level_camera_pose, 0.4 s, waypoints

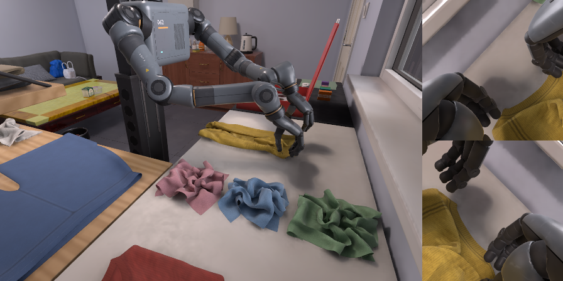R 266 409 708, -4 100 1, 98 4 -22, 22, tips 17 28 124, 25 66 124, 6 66 124, -14 66 121. L 334 382 828, -7 100 3, -78 -7 62, 32, tips 16 -23 123, 26 -71 125, 6 -71 125, -15 -71 121. Base. Camera 1199, 0 47 88, 100 0 0
R566602427496600501598504478022t500500500i500500500m500500500r500500500 L583595457493600503422493562032t500500500i500500500m500500500r500500500 B500500500

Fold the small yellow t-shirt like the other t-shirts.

R566597427496600501598504481033t500494500i501505500m500506500r499506500 L583596457493600503422492562033r500501500
